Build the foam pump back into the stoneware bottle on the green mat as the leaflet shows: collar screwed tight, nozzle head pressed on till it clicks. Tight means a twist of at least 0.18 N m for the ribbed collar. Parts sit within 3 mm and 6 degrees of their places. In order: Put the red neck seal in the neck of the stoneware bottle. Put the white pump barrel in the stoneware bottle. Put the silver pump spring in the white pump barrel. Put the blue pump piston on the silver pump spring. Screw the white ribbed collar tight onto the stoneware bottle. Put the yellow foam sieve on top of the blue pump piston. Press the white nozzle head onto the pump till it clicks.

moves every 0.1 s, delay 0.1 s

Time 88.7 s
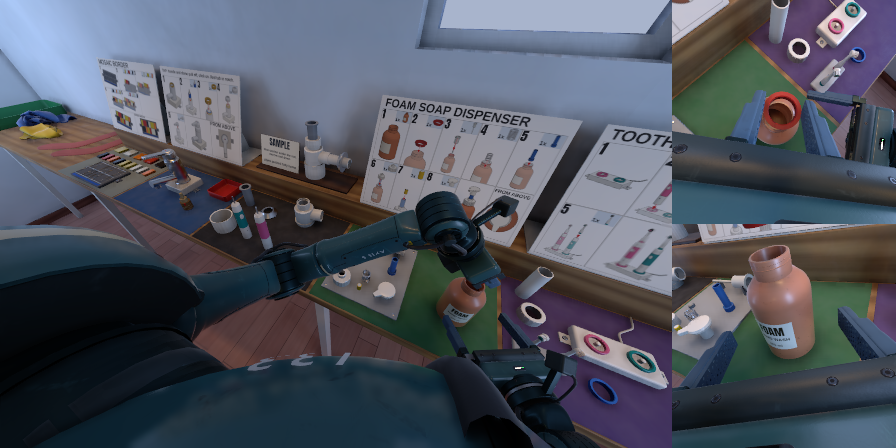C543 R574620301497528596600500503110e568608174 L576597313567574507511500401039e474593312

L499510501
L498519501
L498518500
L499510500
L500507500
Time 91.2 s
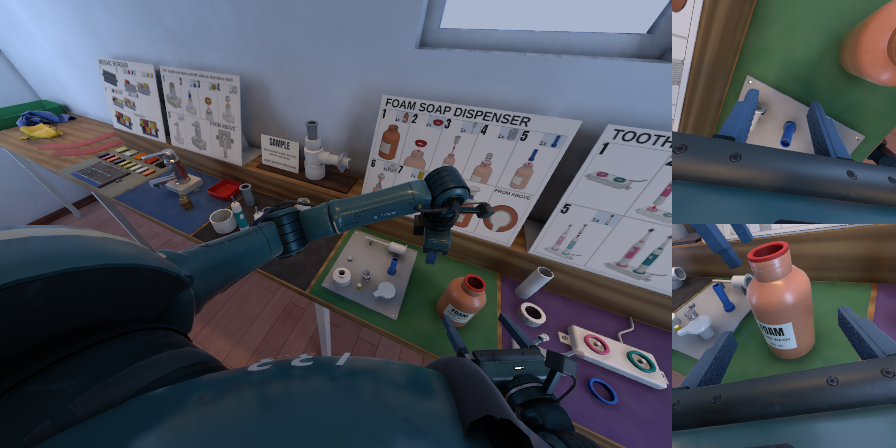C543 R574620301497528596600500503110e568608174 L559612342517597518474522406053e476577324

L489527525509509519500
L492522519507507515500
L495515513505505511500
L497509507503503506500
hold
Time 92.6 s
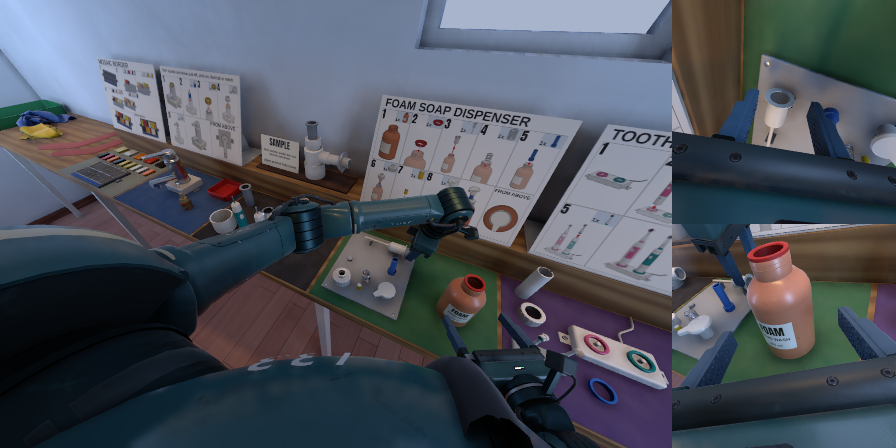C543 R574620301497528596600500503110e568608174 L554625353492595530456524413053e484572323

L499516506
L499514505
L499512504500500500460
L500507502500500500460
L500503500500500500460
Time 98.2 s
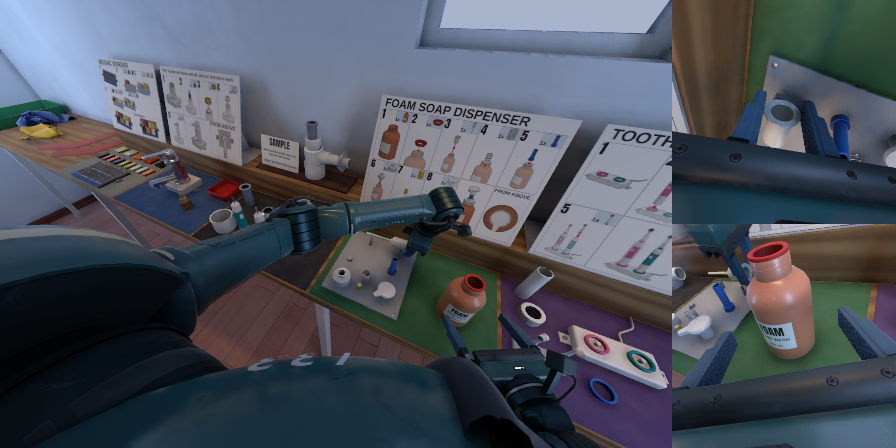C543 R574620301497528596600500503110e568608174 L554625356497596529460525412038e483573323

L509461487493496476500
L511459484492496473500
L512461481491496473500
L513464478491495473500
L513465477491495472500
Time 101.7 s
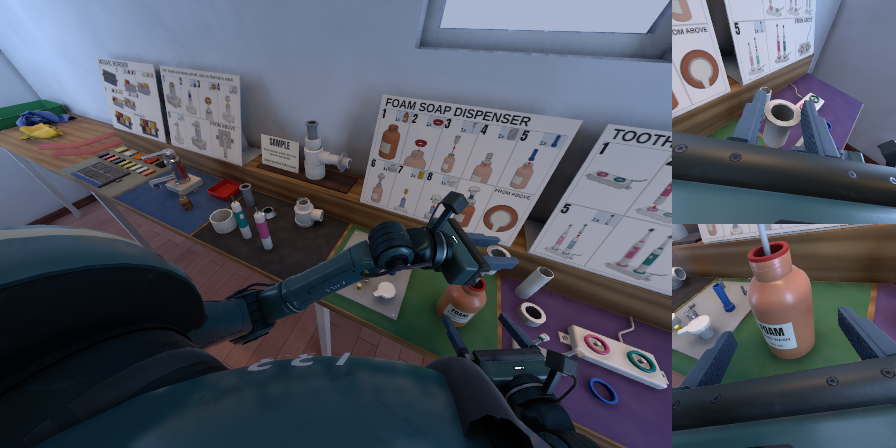C543 R574620301497528596600500503110e568608174 L577582313597521510511500401038e459608297

L500522500
L500518500
L500518500
L500518500
L500517501
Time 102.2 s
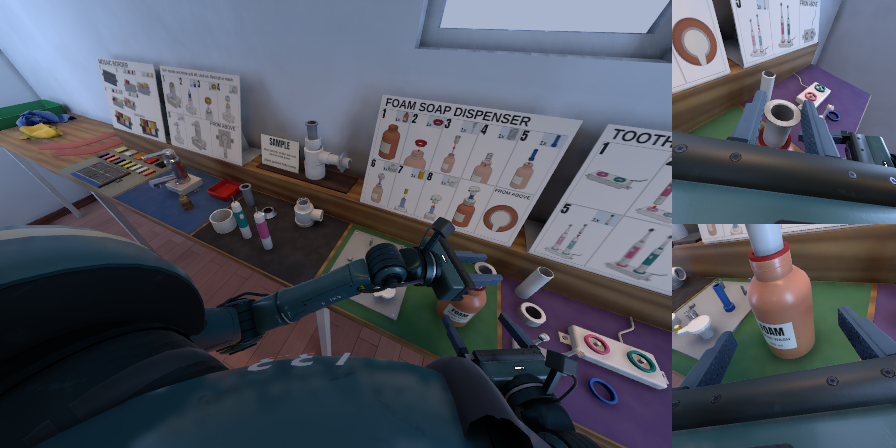C543 R574620301497528596600500503110e568608174 L577594313597521510510500401038e454610293

L501515501
L501514500
L500508500
hold
L500500500
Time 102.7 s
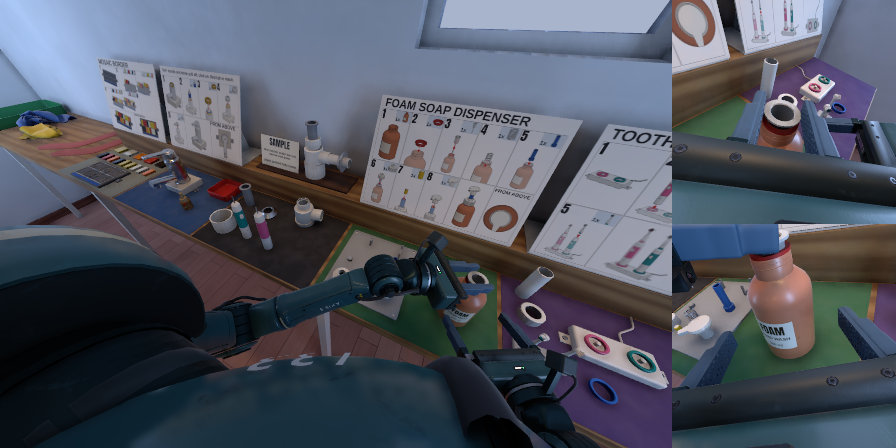C543 R574620301497528596600500503110e568608174 L577602313597521510510500401038e452611292

hold
hold
hold
L500500500500500500514
hold
hold
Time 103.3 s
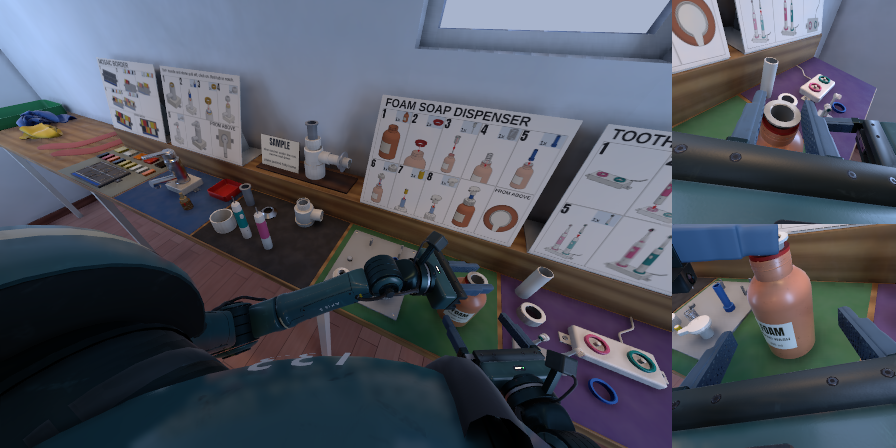C543 R574620301497528596600500503110e568608174 L577602313597521510510500401043e452611292

hold
L497498500
L491495499
L481491499500500500486
L471488499500500501500
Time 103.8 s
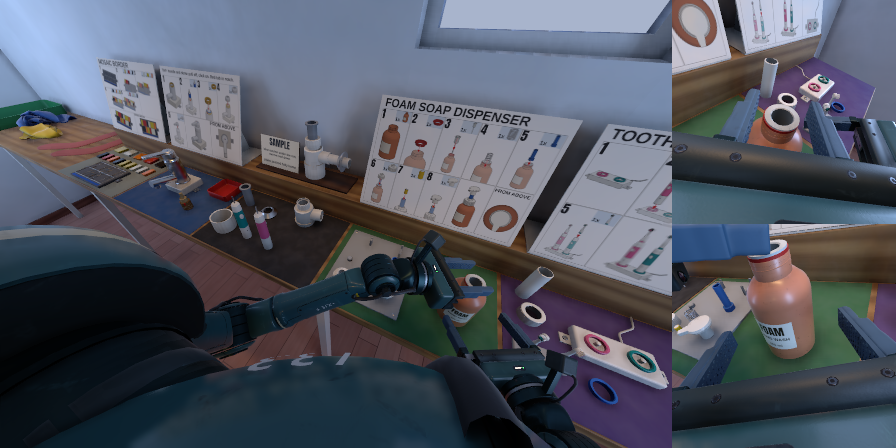C543 R574620301497528596600500503110e568608174 L574600313597521510510500401052e451611292

L463494505499498504500
L459508514498496509500
L457519521497494513500e466490506
L457523524497494515500
L457525524497494515500
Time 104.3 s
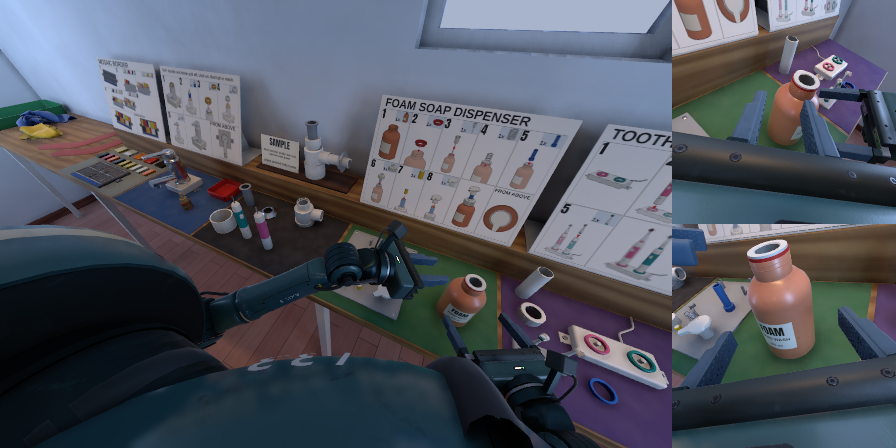C543 R574620301497528596600500503110e568608174 L554603319593535515517499401038e436608293

L458526523497494515500
L459527522497494514500
L461525520497494514500
L463524518497494513500
L466520517498495511500
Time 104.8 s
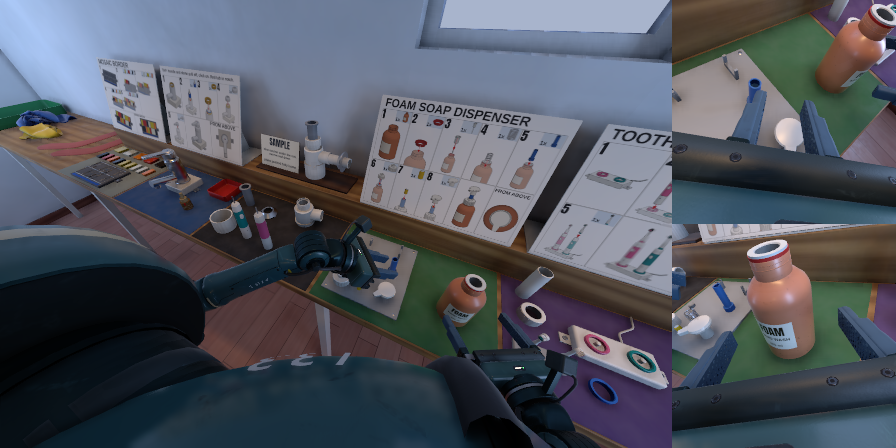C543 R574620301497528596600500503110e568608174 L532616331579558522528499404038e420601296

L472517515498496509500
L480512511498497507500
L489507506499498504500
L495503503
hold
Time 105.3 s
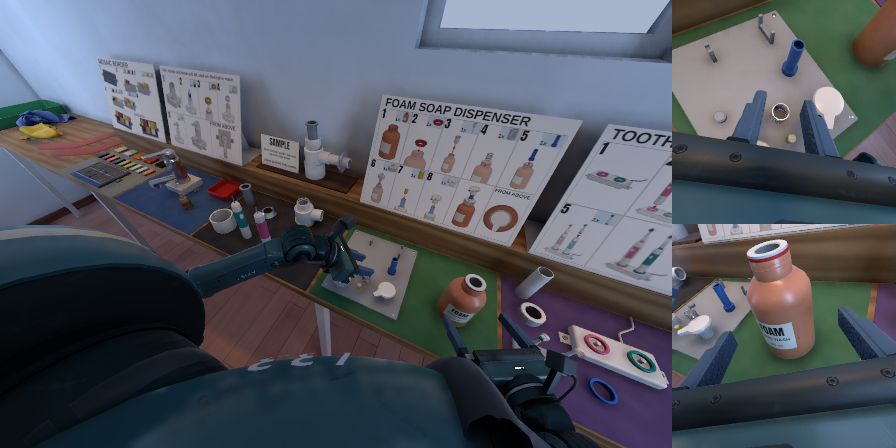C543 R574620301497528596600500503110e568608174 L521622336570567525533500406038e414597296

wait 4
L500500499
hold
hold
hold
L502505500
L504510500
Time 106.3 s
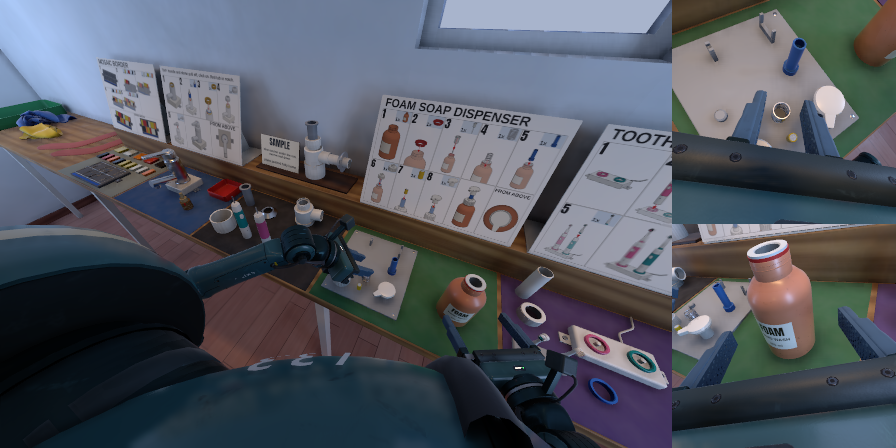C543 R574620301497528596600500503110e568608174 L521622336570567525534500406038e413596296

L506514500499500501500
L505514501
L503513501
L501510500
L500506500
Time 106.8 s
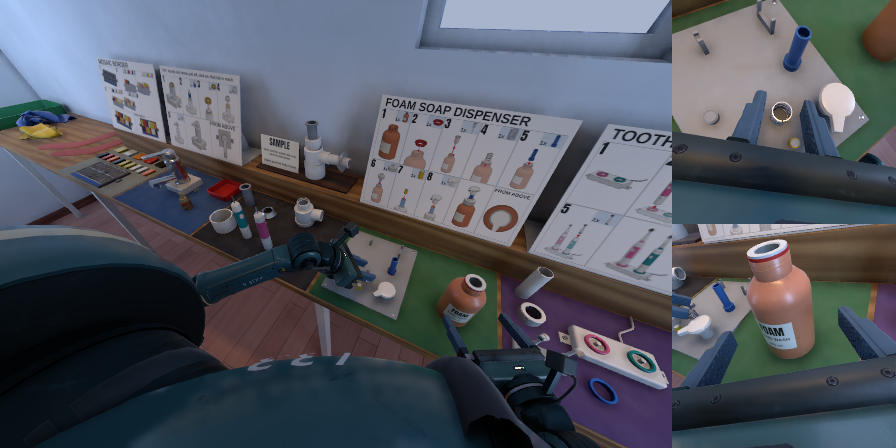C543 R574620301497528596600500503110e568608174 L523629336569568524533500406038e416599295

hold
hold
L500500500500500500462
hold
hold
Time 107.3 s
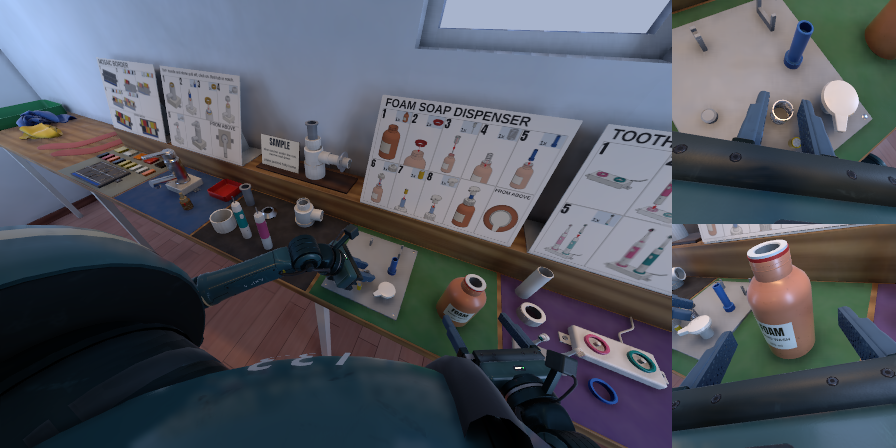C543 R574620301497528596600500503110e568608174 L523630336569568524533500406027e416599295

hold
L500498500
L500491500
L501482500
L504472498500501500500
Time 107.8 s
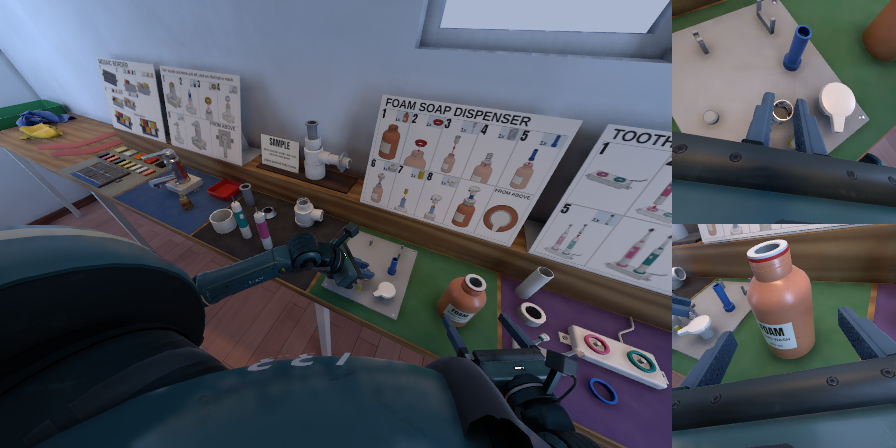C543 R574620301497528596600500503110e568608174 L523628336569568524533500406022e416599295

L511465495500503500500
L525464489500505500500
L538467483500506500500
L545470480500506500500
L547471479500506500500
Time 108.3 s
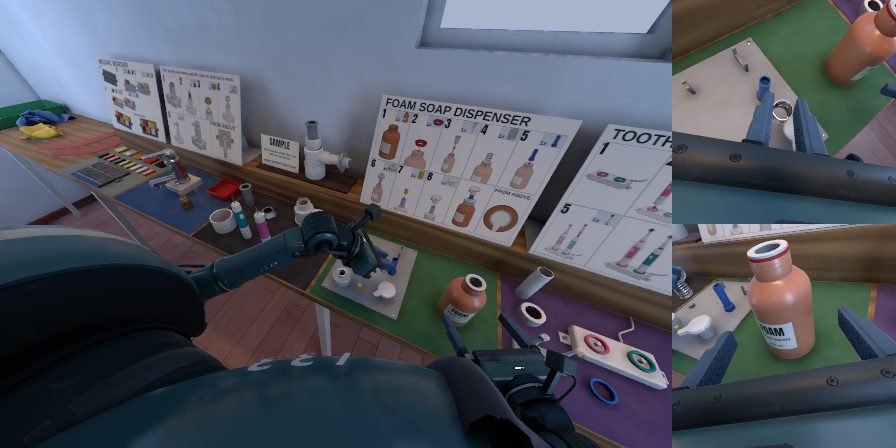C543 R574620301497528596600500503110e568608174 L535611331570568520527500404022e426599302

L547472479500506499500
L547473479500506499500
L546474479500507500500
L545476480500507500500
L541483482500505500500
